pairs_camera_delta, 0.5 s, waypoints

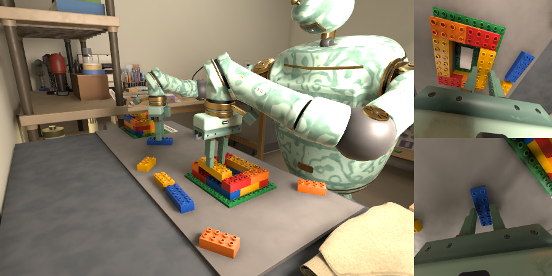R -180 -8 954, 1 96 29, 6 -29 95, 30. L 21 56 614, -6 93 36, -81 17 -56, 24. Base. Camera 323, 0 -95 -30

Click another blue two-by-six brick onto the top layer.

R: position x=+0 y=+2 z=+1 rotation rx=+0.0 ry=+0.0 rz=+0.1 | L: position x=-1 y=+13 z=+6 rotation rx=-3.7 ry=+0.9 rz=-2.9 grip=-24 | base forward=+0 left=+0 turn_left=+0.0
